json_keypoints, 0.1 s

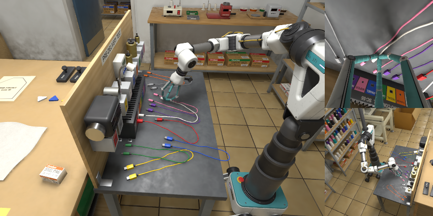R 576 -323 15, 37 -8 -93, 20 98 0, 2, tips 0 -10 199, 5 3 197, -5 5 198. Base. Camera 561 629 740, 3 -77 -64, -100 -4 1
{"arm": {"points": [531.5, -313.8, 126.5, 573.7, -333.9, 15.4, 578.1, -312.4, 15.4], "thumb": [0.0, -9.8, 198.7], "index": [4.9, 2.6, 197.3], "middle": [-5.0, 4.6, 198.4]}, "base": [0.0, 0.0, 0.000]}

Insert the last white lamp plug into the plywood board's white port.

{"arm": {"points": [532.5, -306.9, 126.8, 574.9, -326.1, 15.8, 578.9, -306.5, 15.7], "thumb": [0.0, -4.5, 197.0], "index": [0.7, 0.4, 195.7], "middle": [0.1, -0.4, 195.9]}, "base": [0.1, 0.0, 0.000]}
